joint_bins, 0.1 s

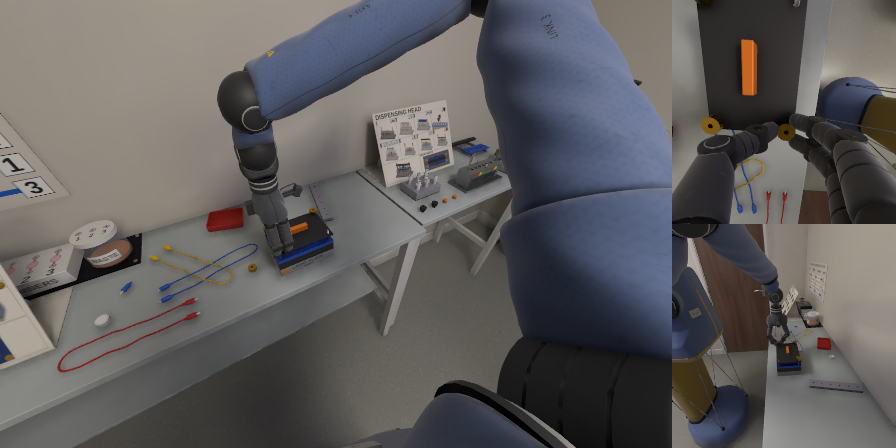R joints 123 27 -118 124 -64 18 -3, 609 -74 120, 0 0 -100, -99 -12 0, 13, tips 0 -18 177, 15 16 178, -15 17 179. Torso joints 617. Base. Camera 134 -38 590, 69 -29 -66, -39 -92 0

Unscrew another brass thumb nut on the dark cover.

129 128 127 128 129 129 91 0 128 128 128 128 128 128 128 128 128 128 128 128 128
